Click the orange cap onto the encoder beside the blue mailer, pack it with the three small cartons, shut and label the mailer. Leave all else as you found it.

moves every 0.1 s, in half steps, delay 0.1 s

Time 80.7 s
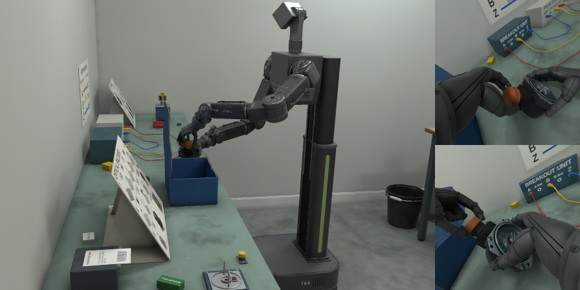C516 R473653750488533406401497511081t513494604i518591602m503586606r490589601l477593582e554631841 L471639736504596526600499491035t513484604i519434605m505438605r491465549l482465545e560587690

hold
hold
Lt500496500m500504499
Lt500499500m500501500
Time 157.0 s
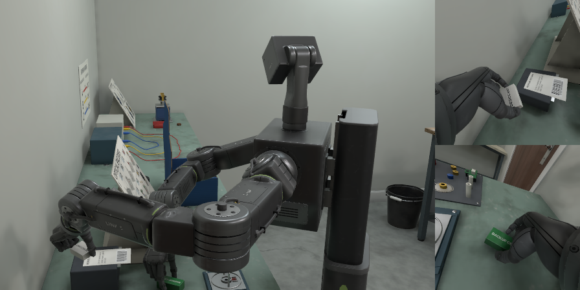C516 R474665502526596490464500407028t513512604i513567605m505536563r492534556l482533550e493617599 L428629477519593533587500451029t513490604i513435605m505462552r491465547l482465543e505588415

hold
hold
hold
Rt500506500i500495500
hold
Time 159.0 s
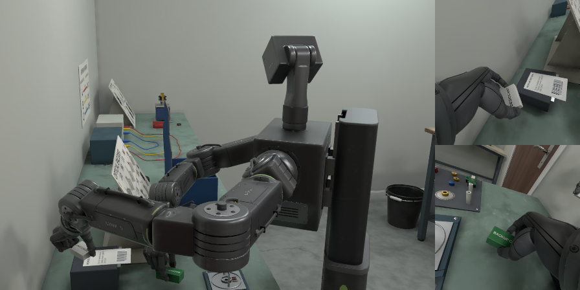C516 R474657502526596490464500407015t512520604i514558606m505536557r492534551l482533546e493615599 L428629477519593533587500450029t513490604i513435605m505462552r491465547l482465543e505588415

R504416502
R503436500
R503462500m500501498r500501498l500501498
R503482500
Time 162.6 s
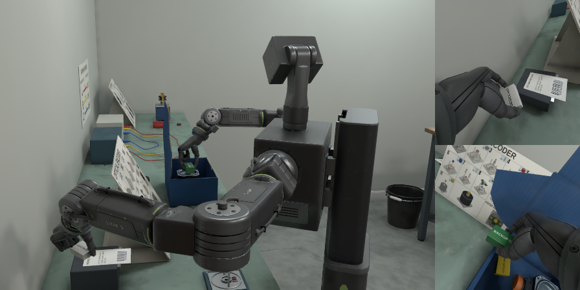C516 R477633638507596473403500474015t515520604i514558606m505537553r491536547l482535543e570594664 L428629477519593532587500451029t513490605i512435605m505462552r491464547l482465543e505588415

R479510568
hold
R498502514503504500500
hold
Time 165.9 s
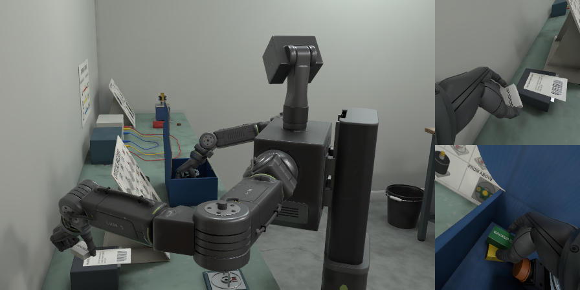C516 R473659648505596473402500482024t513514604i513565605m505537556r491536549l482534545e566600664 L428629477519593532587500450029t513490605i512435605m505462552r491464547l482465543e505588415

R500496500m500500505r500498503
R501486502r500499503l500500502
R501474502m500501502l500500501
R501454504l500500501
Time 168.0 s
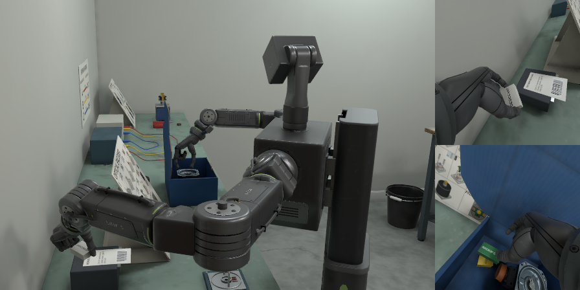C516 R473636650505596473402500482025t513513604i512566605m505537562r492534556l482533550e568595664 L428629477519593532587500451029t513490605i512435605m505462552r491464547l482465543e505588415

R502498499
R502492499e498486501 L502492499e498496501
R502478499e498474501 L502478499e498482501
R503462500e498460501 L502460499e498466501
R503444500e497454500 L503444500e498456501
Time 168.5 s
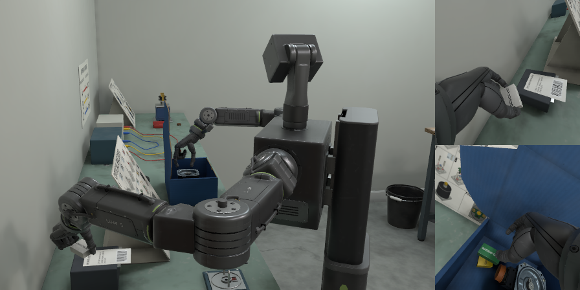C516 R473634650505596473402500482025t513513604i512566605m505537562r492534556l482533550e568594664 L428627477519593532587500450029t513490605i512435605m505462552r491464547l482465543e505587415

R503440500e497450500 L503440500e498452501
R502442499e497450500 L503442500e498452501
R502448499e497450500 L502448499e498452501
R502448499e497450500 L502448499e498452501
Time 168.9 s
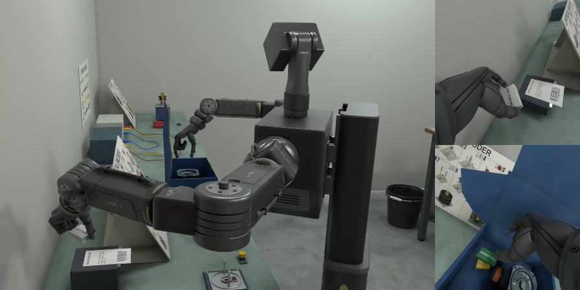C516 R473624650505596473402500482025t513513604i512566605m505537562r492534556l482533550e568586664 L428618477519593532587500451029t513490605i512435605m505462552r491464547l482465543e505580415

R502450499e497450500 L502450499e498452501
R503450500e497450500 L503450500e498452501
R503450500e497452500 L503450500e498452501
R503450500e497452500 L502450499e498452501
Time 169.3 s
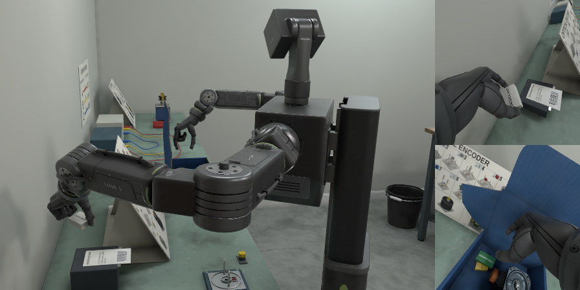C516 R473616650505596473402500482025t513513604i512566605m505537562r492534556l482533550e568578664 L428610477519593532587500451029t513490605i512435605m505462552r491464547l482465543e505571415

R502450499e497452500 L502450499e498452501
R502450499e497450500 L502448499e498452501
R502452499e497450500 L503452500e498452501
R502460499e497452500 L503460500e498452501
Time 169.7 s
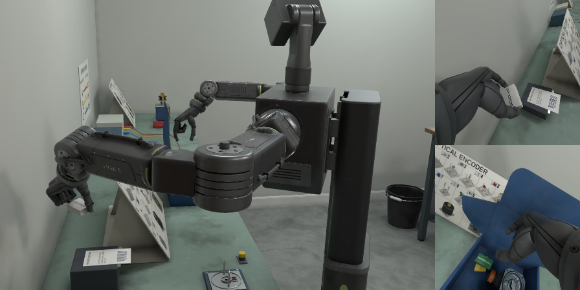C516 R473608650505596473402500482025t513513604i512566605m505537562r492534556l482533550e568570664 L428602477519593532587500451029t513490605i512435605m505462552r491464547l482465543e505563415

R503474500e497466500 Le498464501
L502488499
hold
L502496499
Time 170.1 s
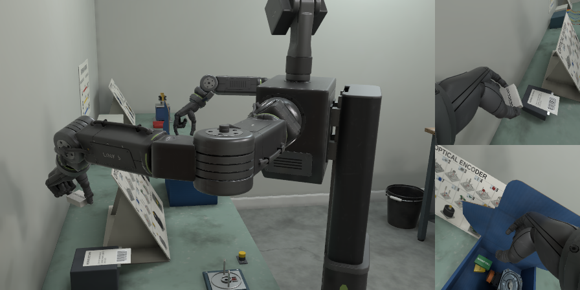C516 R473604650505596473402500482025t513513604i512566605m505537562r492534556l482533550e568563664 L428598477519593532587500450029t513490605i512435605m505462552r491464547l482465543e505557415

hold
hold
B500499501
B499495502
Lt499487498 B498488505
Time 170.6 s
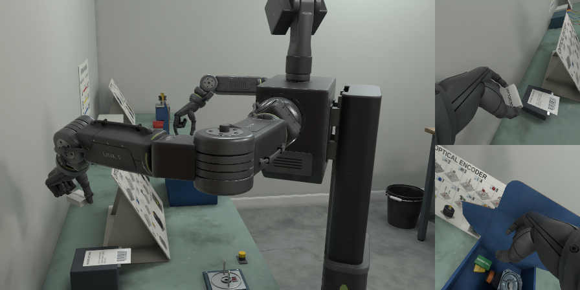C516 R473604650505596473402500482025t513513604i512566605m505537562r492534556l482533550e568563664 L428598477519593533587500451029t513490605i512435605m505462552r491464547l482465543e505557415

R504500502 B496481508
B495475511
B494469513
B493463516
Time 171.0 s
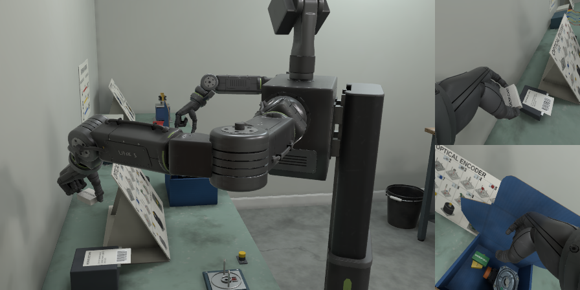C516 R474604655505596473402500480025t513513604i512566605m505537562r492534556l482533550e568563671 L434598482518593533588500453029t511490604i512435605m505462552r491464547l482465543e512557420

B492458518
B492453521
B491448523
Lt502487499 B490444525
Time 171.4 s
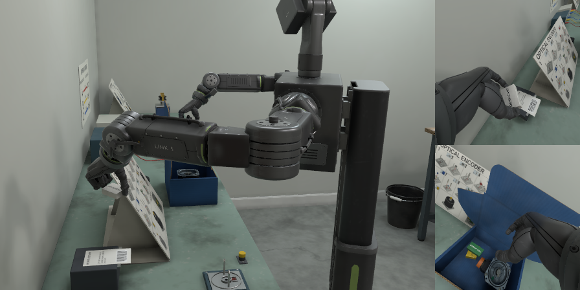C516 R476604667507596474403500474025t513513604i512566605m505537562r492534556l482533550e569563687 L446598491516593534591500458029t511490604i512435605m505462552r491464547l482465543e526557434

B489440526
B489437527
B489434528
B489432529
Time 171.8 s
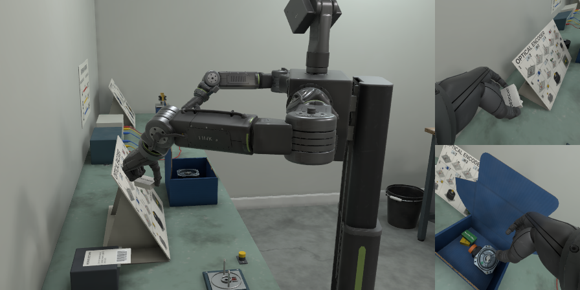C516 R478604683509596474406500466025t513513604i512566605m505537562r492534556l482533550e569563710 L462598506513593535594500466029t512490604i512435605m505462552r491464547l482465543e546557455

B488431530
B488430531
B488430531
B488430530
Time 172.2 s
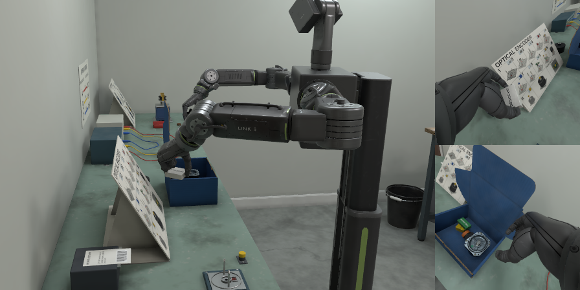C516 R478604702511596475409500458025t513513604i512566605m505537562r492534556l482533550e566563737 L479598524510593536597500474029t512490604i512435605m505462552r491464547l482465543e567557480

B488431530
B489433529
B489435528
B489438527
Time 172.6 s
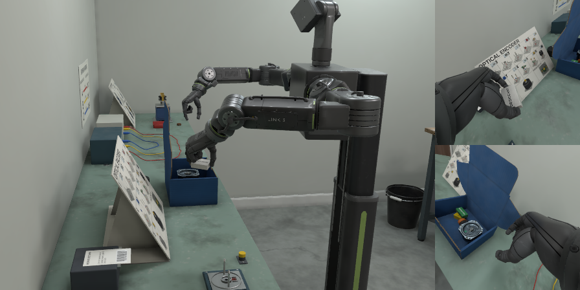C516 R476604721514596476414500450025t513513604i512566605m505537562r492534556l482533550e561563764 L493598544506593537599500483029t512490604i512435605m505462552r491464547l482465543e585557508

B490441526
B491446524
B491450522
B491455520
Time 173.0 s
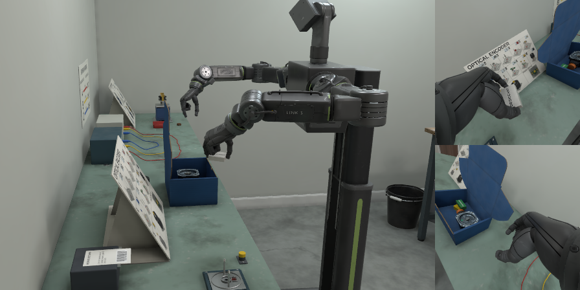C516 R473604736515596477418500443025t513513604i512566605m505537562r492534556l482533550e554563786 L504598561504593537600500491029t512490604i512435605m505462552r491464547l482465543e598557533

B492460517
B494466515
B495472512
B496478510
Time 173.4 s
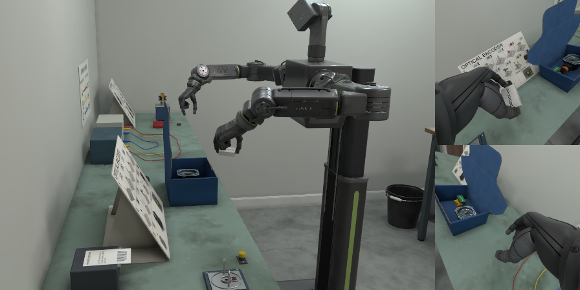C516 R471604747516596478421500439025t513513604i512566605m505537562r492534556l482533550e549563801 L511597573502593537600500496029t512490604i512435605m505462552r491464547l482465543e607557551

B497484507
B498490504
hold
hold
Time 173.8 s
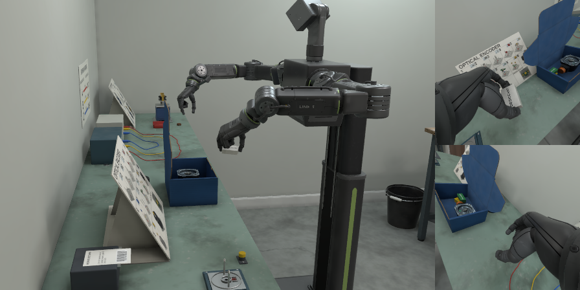C516 R470605750517596478422500438025t513513604i512566605m505537562r492534556l482533550e547563807 L513598577501593537600500498029t512490604i512435605m505462552r491464547l482465543e610557559

hold
hold
hold
hold
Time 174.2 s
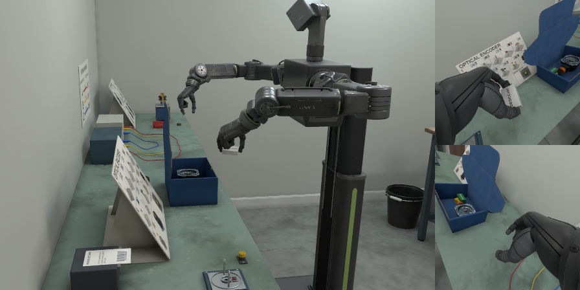C516 R470604750517596479422500438025t513513604i512566605m505537562r492534556l482533550e547563808 L513598577501593537600500498029t512490604i512435605m505462552r491464547l482465543e610557559

hold
hold
hold
hold
hold
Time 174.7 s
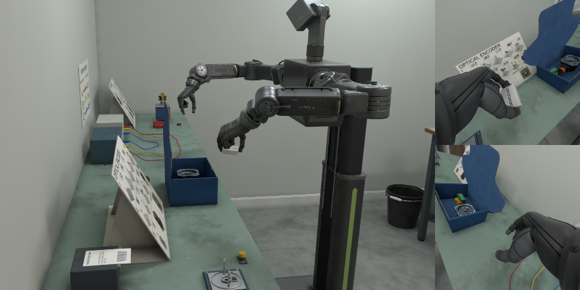C516 R470604750517596479422500438025t513513604i512566605m505537562r492534556l482533550e547563808 L513598577501593537600500498029t512490604i512435605m505462552r491464547l482465543e610557559

L490510524498500501500
L477522548497500500500
L461536573496500501500
L452546589493498500500
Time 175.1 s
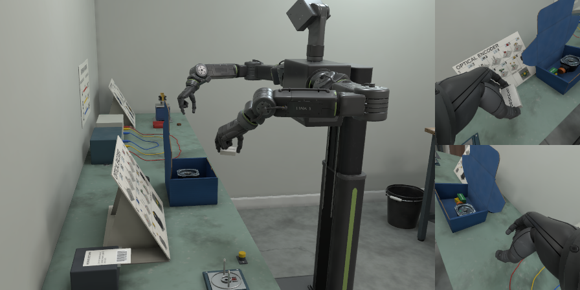C516 R470604750517596479422500438025t513513604i512566605m505537562r492534556l482533550e547563808 L510600581501593537600500498029t512490604i512435605m505462552r491464547l482465543e608558558

L446550601493498500500
L445552607493498500500
L445552607492498503500
L445552607492498503500
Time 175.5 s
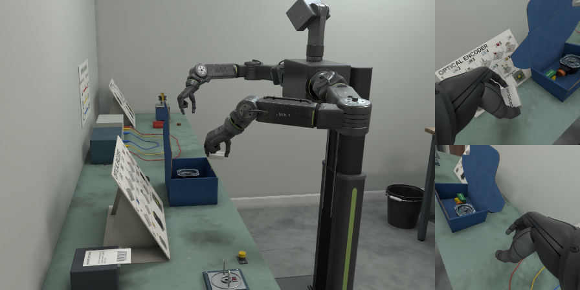C516 R470604750517596479422500438025t513513604i512566605m505537562r492534556l482533550e547563808 L501609597502594533600499498029t512490604i512435605m505462552r491464547l482465543e597568558

L445552607492498503500
L443552608494498502500
L443552608493498500500
L443552608491498501500e401562554
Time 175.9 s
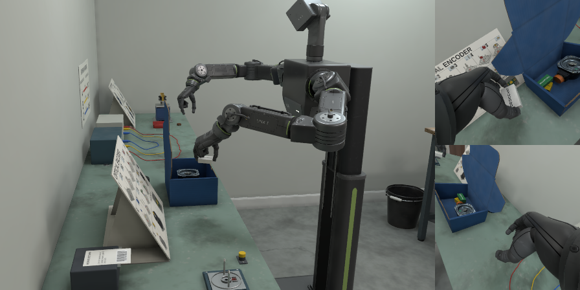C516 R470604750517596479422500438025t513513604i512566605m505537562r492534556l482533550e547563808 L492618614501596529600499499029t512490604i512435605m505462552r491464547l482465543e583579562

L443552608491498501500e403556560
L445552607491498501500
L445552607
L446552604494498502500
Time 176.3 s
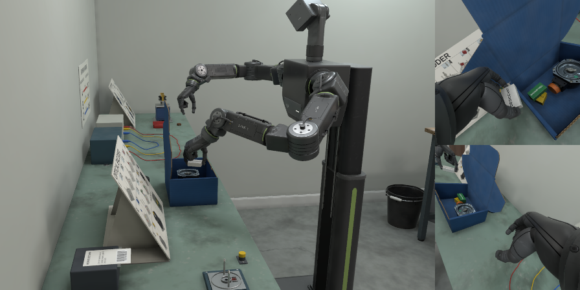C516 R470604750517596479422500438025t513513604i512566605m505537562r492534556l482533550e547563808 L482626631501597525600499501029t512490604i512435605m505462552r491464547l482465543e567589572

L450548593494500502500
L460540579494500502500
L475526552
hold
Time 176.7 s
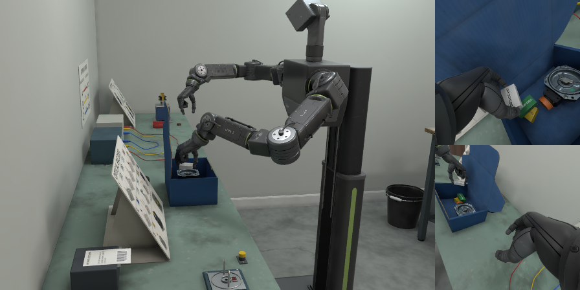C516 R470604750517596479422500438025t513513604i512566605m505537562r492534556l482533550e547563808 L474634646500598522600500501029t512490604i512435605m505462552r491464547l482465543e555596584

L497504507498500501500
hold
hold
hold
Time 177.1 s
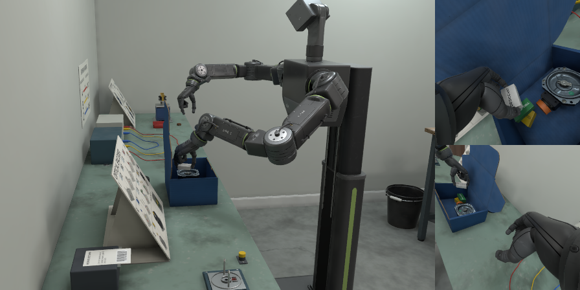C516 R470604750517596479422500438025t513513604i512566605m505537562r492534556l482533550e547563808 L473635648500598521600500501029t512490604i512435605m505462552r491464547l482465543e552598587

hold
hold
L504500495
hold
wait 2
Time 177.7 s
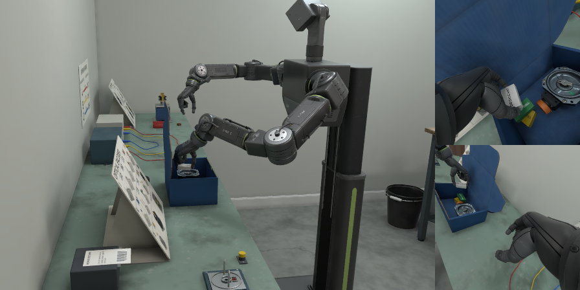C516 R470604750517596478422500438025t513513604i512566605m505537562r492534556l482533550e547563808 L473635648500598521600500501029t512490604i512435605m505462552r491464547l482465543e552598587

hold
L502516499
L503534500
L502552503
L502562503
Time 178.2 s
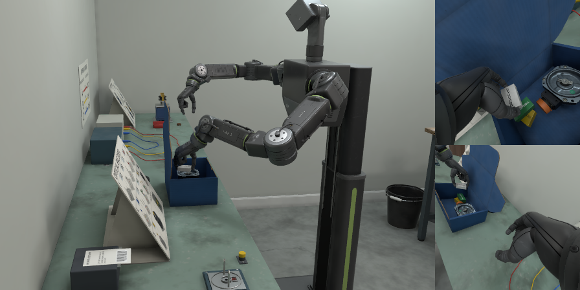C516 R470604750517596478422500438025t513513604i512566605m505537562r492534556l482533550e547563808 L473637648500598521600500501029t512490604i512435605m505462552r491464547l482465543e553599588

L502560503
L501554502
L501544502
L503536500e501508509
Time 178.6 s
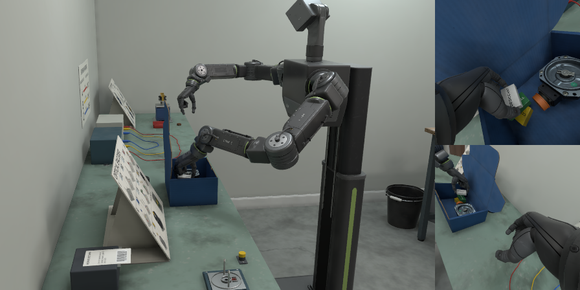C516 R470604750517596478422500438025t513513604i512566605m505537562r492534556l482533550e547563808 L473647649500598521600500501029t512490604i512435605m505462552r491464547l482465543e554603590

L503528500
L503522500
hold
hold
